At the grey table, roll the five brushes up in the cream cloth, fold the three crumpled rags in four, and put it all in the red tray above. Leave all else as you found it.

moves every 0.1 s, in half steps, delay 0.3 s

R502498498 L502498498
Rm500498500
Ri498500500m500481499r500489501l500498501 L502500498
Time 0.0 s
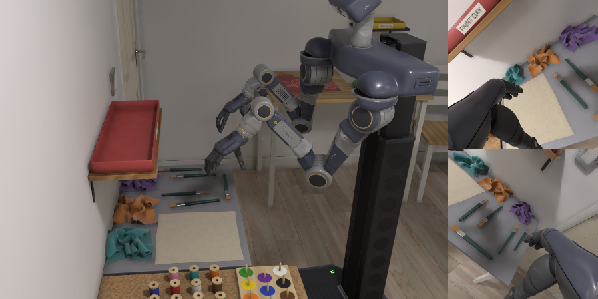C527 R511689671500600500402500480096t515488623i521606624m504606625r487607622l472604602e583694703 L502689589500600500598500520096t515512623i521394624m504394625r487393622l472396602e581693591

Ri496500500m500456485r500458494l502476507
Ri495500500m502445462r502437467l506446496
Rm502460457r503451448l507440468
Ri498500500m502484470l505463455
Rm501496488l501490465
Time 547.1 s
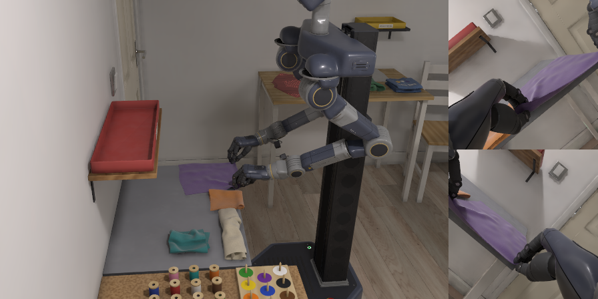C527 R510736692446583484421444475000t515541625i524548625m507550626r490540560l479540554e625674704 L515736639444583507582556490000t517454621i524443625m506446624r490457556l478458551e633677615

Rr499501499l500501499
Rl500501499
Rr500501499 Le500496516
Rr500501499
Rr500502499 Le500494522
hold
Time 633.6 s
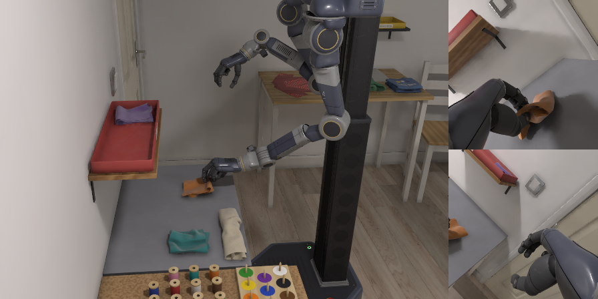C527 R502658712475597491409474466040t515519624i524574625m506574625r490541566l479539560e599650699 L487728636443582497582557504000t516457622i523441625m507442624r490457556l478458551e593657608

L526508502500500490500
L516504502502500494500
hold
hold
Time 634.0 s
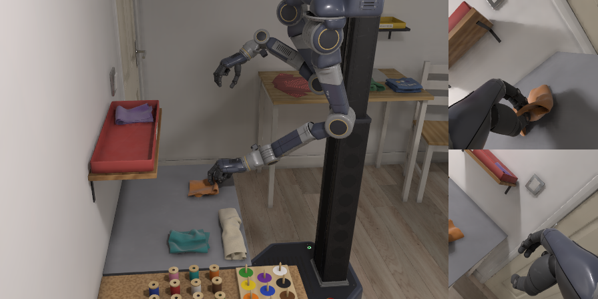C527 R502658712475597491409474466040t515519624i524574625m506574625r490541566l479539560e599650699 L494731637452587497587548504000t516457622i523441625m507442624r490457556l478458551e599655610

hold
hold
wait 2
L504502500500500496500
L508502500500500492500
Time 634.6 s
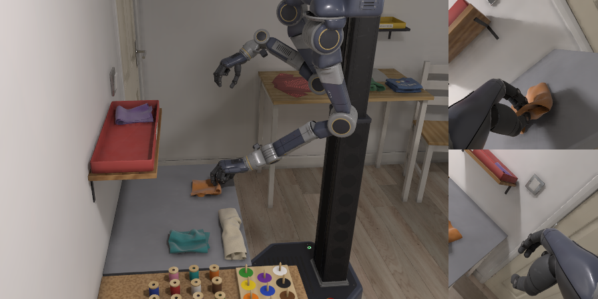C527 R502658712475597491409474466040t515519624i524574625m506574625r490541566l479539560e599650699 L495732637453588498588547505000t516457622i523441625m507443624r490457556l478458551e600655610

L510502500500500490500
L510502500500500492500
L506500500500500496500
hold
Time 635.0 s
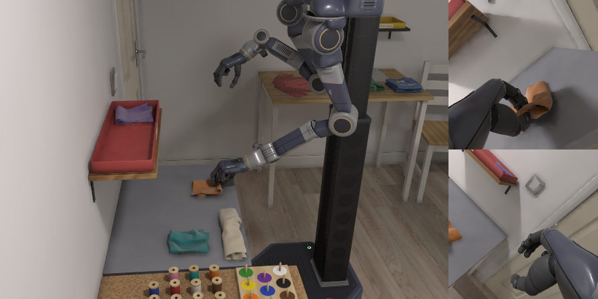C527 R502658712475597491409474466040t515519624i524574625m506574625r490541566l479539560e599650699 L496732637458591498591542505000t516457622i523441625m507443624r490457556l478458551e601654612

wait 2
Lt500491497m499506498
L500500500i499507498
Lt500495498i500505498m500504498r500501502l500501501
Lt499503501i500501500m500499500r500503503l501503503
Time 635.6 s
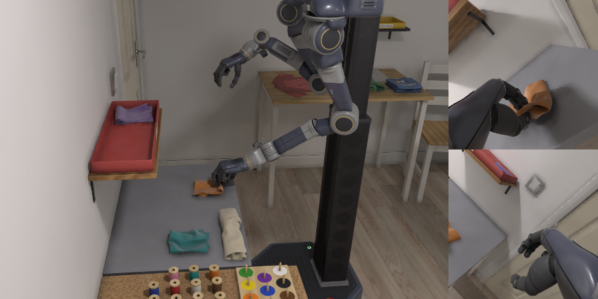C527 R502658712475597491409474466040t515519624i524574625m506574625r490541566l479539560e599650699 L497732637459591498591541505001t516458622i523441625m506443625r490457556l478458551e602654613

L500500500t499511502i500495500m500494500r500502508l501502507
Lt499512502i500494501m500493501r500501505l501501504
L498498500r500500503l500500503
L500498500r500500502l500500502
hold
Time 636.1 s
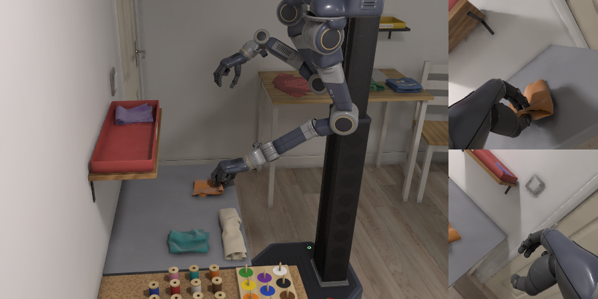C527 R502658712475597491409474466040t515519624i524574625m506574625r490541566l479539560e599650699 L497732637460591498591541505010t515464624i523439625m506439625r490460562l479461556e602654613

Lt500503500i500498500m500498500r500500502l500500502
L500500500t500503500i500497500m500497500r500500502
Ll501500501
hold
Lt500503500i500498500m500498500
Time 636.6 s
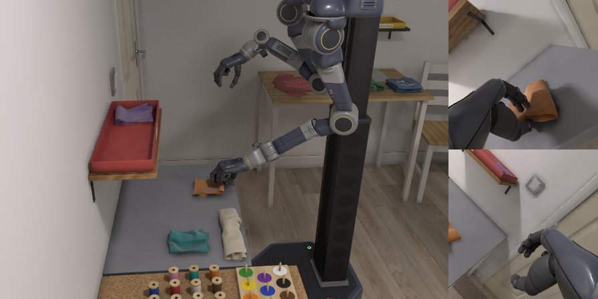C527 R502658712475597491409474466040t515519624i524574625m506574625r490541566l479539560e599650699 L496732637459591498591541505021t515471624i523436626m506435626r490460565l478461559e602654613

Lt500504500i500497500m500497500
L500498498
hold
L500500500
hold
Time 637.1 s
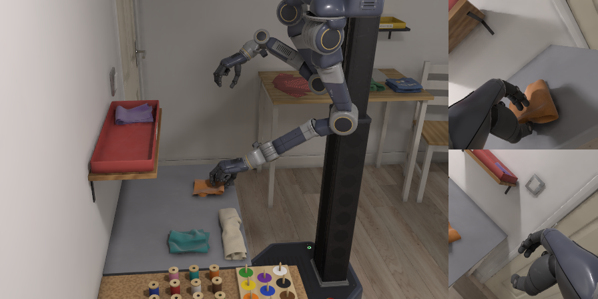C527 R502658712475597491409474466040t515519624i524574625m506574625r490541566l479539560e599650699 L496732637459591498591541505030t515476624i523431626m506431626r490460566l479461560e601654613

hold
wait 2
Le504496518
Le508494530
Le506494528
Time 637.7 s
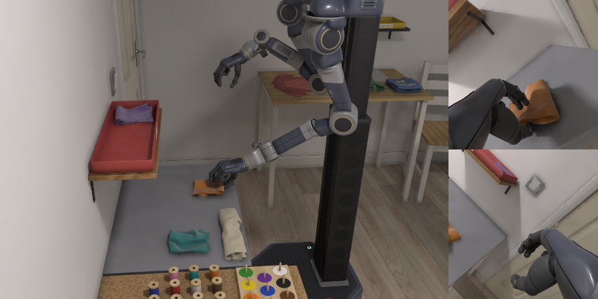C527 R502658712475597491409474466040t515519624i524574625m506574625r490541566l479539560e599650699 L496732637459591498591541505032t515477624i523430626m506430626r490460566l479461560e601654613

Le506494526
Le504494524
L504496500
L508488500
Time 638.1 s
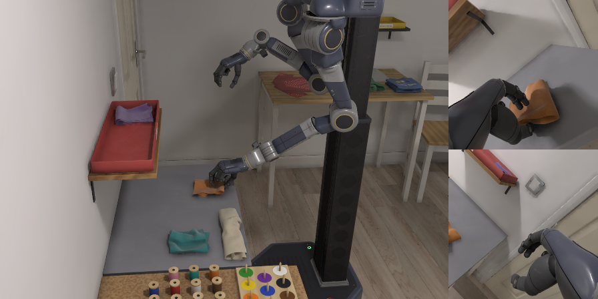C527 R502658712475597491409474466040t515519624i524574625m506574625r490541566l479539560e599650699 L496732637460591498591541505032t515477624i523430626m506430626r490460566l479461560e602653619

L510484500
L510482500500502498500
L510482500500504496500
L506480496500506494500
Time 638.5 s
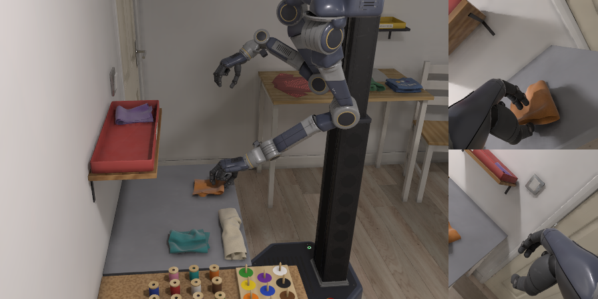C527 R502658712475597491409474466040t515519624i524574625m506574625r490541566l479539560e599650699 L497731637459591498591541505032t515477624i523430626m506430626r490460566l479461560e604652622

L504480496500510494500
L504480496500512492500
L502478494500512492500
L500478494500514492500
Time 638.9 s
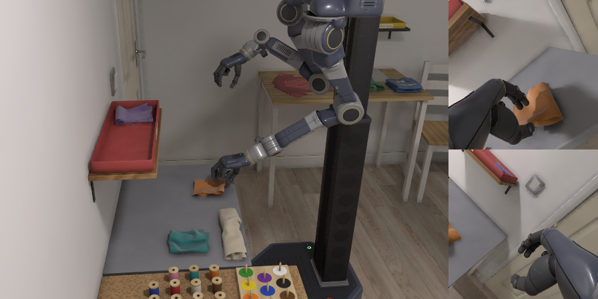C527 R502658712475597491409474467040t515519624i524574625m506574625r490541566l479539560e599650699 L499726637463593500593537500032t515477624i523430626m506430626r490460566l479461560e608649626

L498482492498518490500t500501500i500498500m500499500
L498484488498522490500
L496486486498524490500t500502500i500498500m500498500
L492486484496526490500
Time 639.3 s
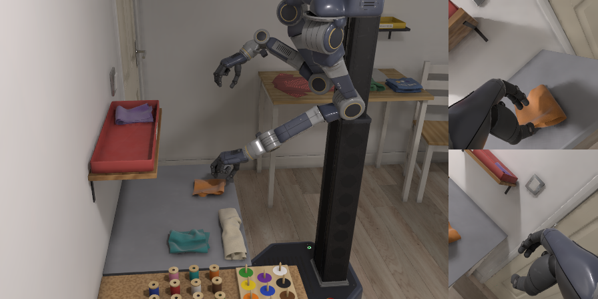C527 R502658712475597491409474467040t515519624i524574625m506574625r490541566l479539560e599650699 L499722636469595503595531491032t515477624i523430626m506430626r490460566l479461560e608647631

L492488480496526490500t500503500i500498500m500497500
L492488480496526490500
L492488482496528488500t500503500i500497500m500497500
L492486482496528488500
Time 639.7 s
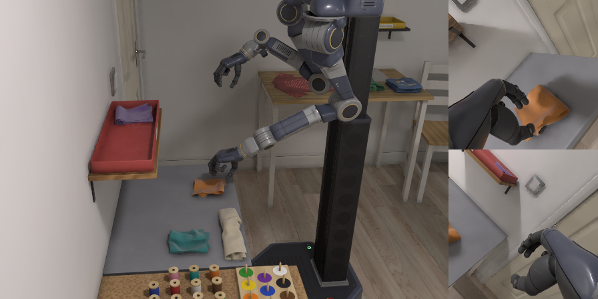C527 R502658712475597491409474466040t515519624i524574625m506574625r490541566l479539560e599650699 L498719633477597505593523473036t515479624i524428626m506428626r490460566l479461560e605649631

L492486484498526490500t501502500i500498500m500498500
L492488484498526490500
L496492486498522492500
hold
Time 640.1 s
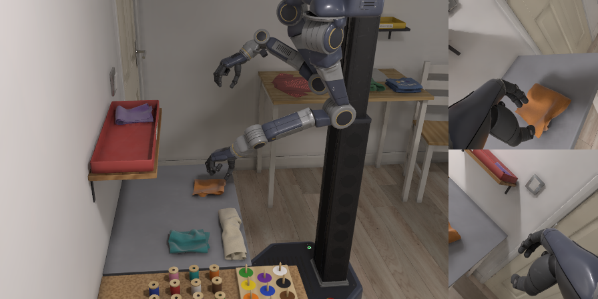C527 R502658712475597491409474466040t515519624i524574625m506574625r490541566l479539560e599650699 L496717628487599506586514451042t515482624i524425626m506424626r490460566l479461560e598654623

L500498500
hold
L502498500
R498516484500504498500t500502500i500499500m500499500l500500499 L502494488500496500500
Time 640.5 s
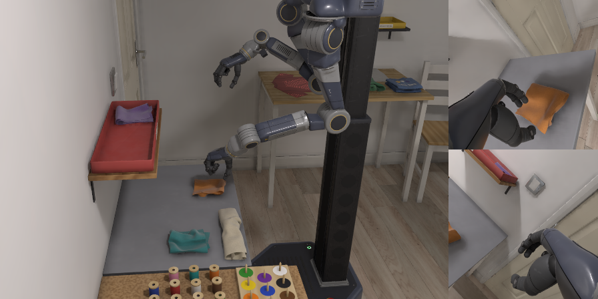C527 R502658712475597491409474466040t515519624i524574625m506574625r490541566l479539560e599650699 L495716627492599506581510443043t515482624i524424626m507424626r490460566l479461560e594656619

R492544456500508494500t500507499i500496499m500497499r500500498l500500498 L502486464500488500500
R492562436502510492500t500502500i500499500m500499500r500499500l501500500 L500480448500482502500
R492566430502512494500t500506499i500497499m500497499r500500499l501500499 L500476444500482502500
R490566430502512494500t500498501i500500501m500500501r500500501l500500501 L502476446502482502500
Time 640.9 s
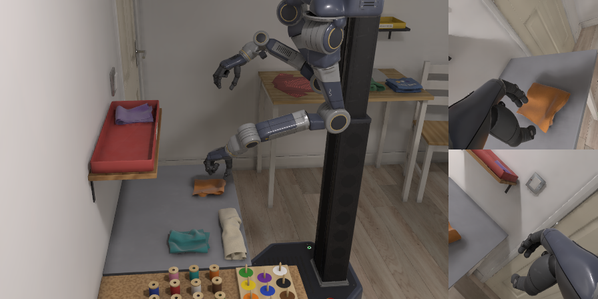C527 R502661710477597492408475468038t515520624i524574625m506574625r490541566l478539560e600649699 L495715625492599506583510445043t515482624i524424626m507424626r490460566l479461560e594656620

R488568430502512492500 L502476446502482502500
R488568430502512494500t500500501i500501500m500499500e498496478 L500478446500482502500
R488566430502510494500t500499500m500499500e494498474 L500478446500482502500
R490566430502510494500t500500499i500499500e486506484 L500478446500482502500
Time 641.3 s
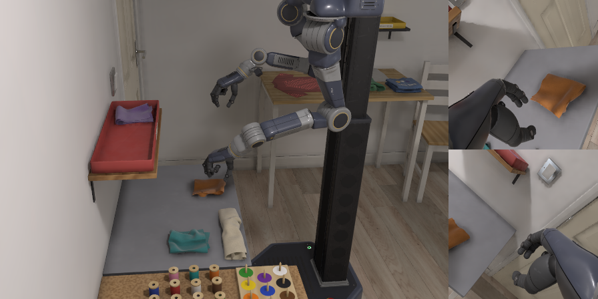C527 R499678693483598496404483477034t515523624i524572626m506572625r491540565l479539559e608645699 L495709611489599505590512459043t515482624i524424626m507424626r490460566l479461560e594655622

R488566432500510494500e480514500 L500480448500482500500
R488566434500510496500t500501500m500499500e472520510 L498484450500482500500
R488566436500512496500i500499500e466520506 L494488452500482500500
R490566436500512494500i500498500m500498500 L492494452500482500500
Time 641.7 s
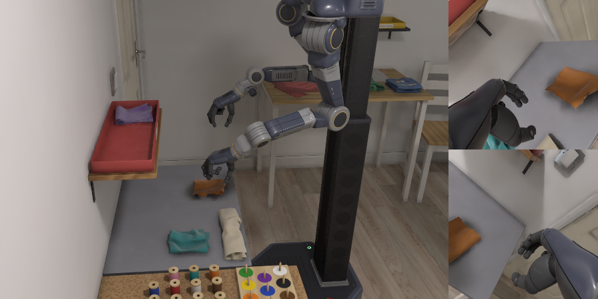C527 R497691679488599498402487484034t515523624i524571625m506571625r491540566l478539560e606645696 L495705600487599504594513470043t515482624i524424626m507424626r490460566l479461560e593655623

R490566436500510494500t500506499i500496499m500496499r500500499l501500499 L492498454500482500500
R490564438500510496500t500502500i500499500m500499500r499500500l501500500 L492500456500482500500
R490560442500510496500t500499500 L492498454498482500500
R494554450r500500501 L494498454498482502500
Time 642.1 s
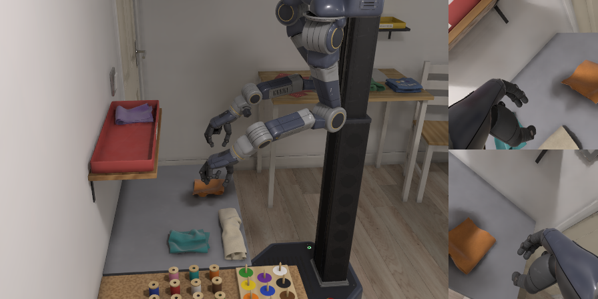C527 R494708663493600500401493493029t515525624i524569625m506569625r491540565l479539560e596650694 L493703588487599503598513485043t515482624i524424626m507424626r490460566l479461560e590656622

R498546462498504498500t500499500m500501500 L492498456500482502500
R500538470498504498500 L492498460500482500500
R502534476498504498500 L494498464498484500500
R502530480 L496500472498488500500
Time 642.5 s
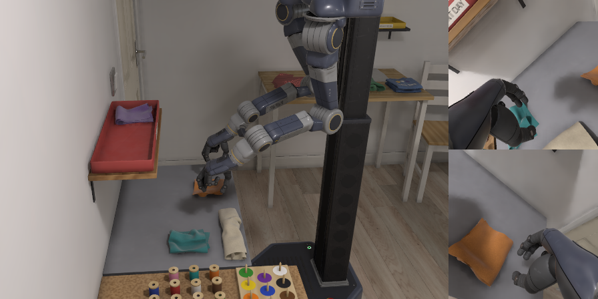C527 R492719653495600501400495497030t515524624i524569625m506569625r490540566l479539560e590651690 L492703579486599501599514497043t515482624i524424626m507424626r490460566l479461560e588657620

R502528484500500498500 L498500482500492500500
R502524488500500498500 L500498492
R502522494
R502518498 L502498502
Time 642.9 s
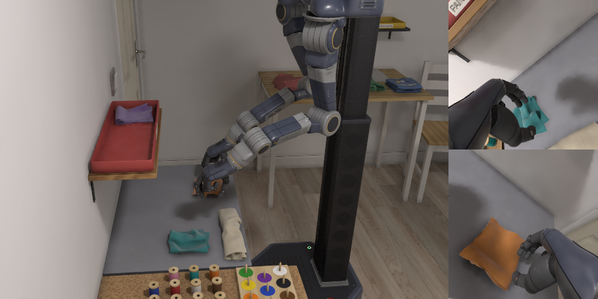C527 R492727647497600500400497499030t515524624i524569625m506569625r490540566l479539560e585650684 L490703571486599499599514508043t515482624i524424626m507424626r490460566l479461560e585658617

R502516502
R500514502
R502512502
R502510502
